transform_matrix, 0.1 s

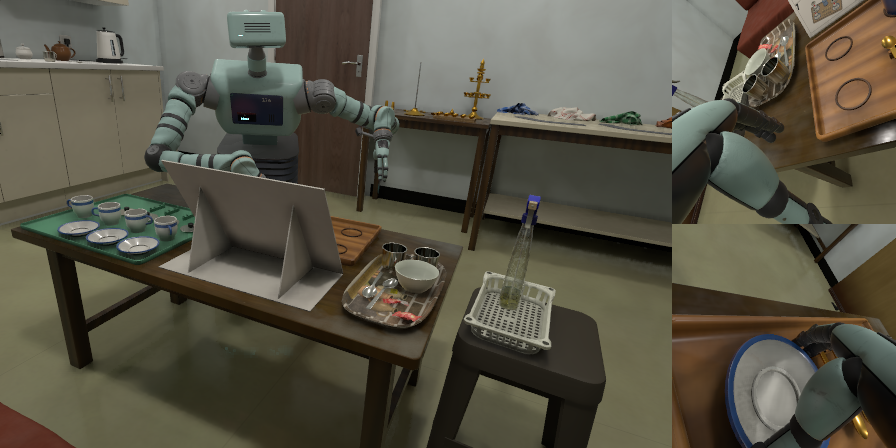R 456 73 15, -2 3 -100, -8 100 3, 81, tips 13 -25 95, 18 99 98, 3 96 101. L 450 420 164, 0 0 -100, -100 0 0, 81, tips 13 11 103, 18 -89 104, 3 -89 105. Base. Camera 1774 108 497, -92 12 -36, 11 99 6
right matrix: -0.996 -0.085 -0.022 0.456 -0.085 0.996 0.028 0.073 0.020 0.030 -0.999 0.015; gripper: 0.081; thumb: 0.013 -0.025 0.095; index: 0.018 0.099 0.098; middle: 0.003 0.096 0.101
left matrix: -0.003 -1.000 -0.003 0.450 -1.000 0.003 0.001 0.420 -0.001 0.003 -1.000 0.164; gripper: 0.081; thumb: 0.013 0.011 0.103; index: 0.018 -0.089 0.104; middle: 0.003 -0.089 0.105
base: 0.000 0.000 0.000

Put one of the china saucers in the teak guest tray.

right matrix: -0.996 -0.085 -0.022 0.455 -0.085 0.996 0.027 0.073 0.020 0.029 -0.999 0.015; thumb: 0.013 -0.023 0.096; middle: 0.003 0.101 0.098
left matrix: -0.003 -1.000 -0.003 0.450 -1.000 0.003 0.002 0.420 -0.002 0.003 -1.000 0.165; thumb: 0.013 0.010 0.103; middle: 0.003 -0.090 0.105
